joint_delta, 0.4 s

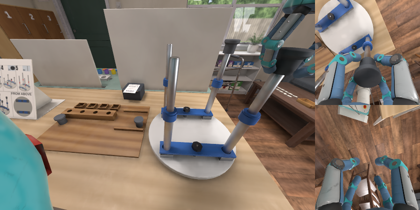R joints 53 106 -37 130 112 -90 73, 302 -399 1181, 1 0 -100, 87 -49 1, 46, tips 0 -30 123, 29 0 123, 0 29 123, -29 0 123. L joints 101 24 -84 82 -77 82 35, 444 -6 1112, 0 0 -100, 75 -66 0, 39, tips 0 26 122, 26 0 123, 0 -26 123, -26 0 123. Torso joints 559. Base. Head 38 36. Camera 145 54 1168, 64 50 -59, 62 -79 0

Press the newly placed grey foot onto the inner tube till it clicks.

R500500500500500500500501t500500500i501500500m500501500r500500500 L470486478500472468511517t500508500i509500500m500491500r492500500
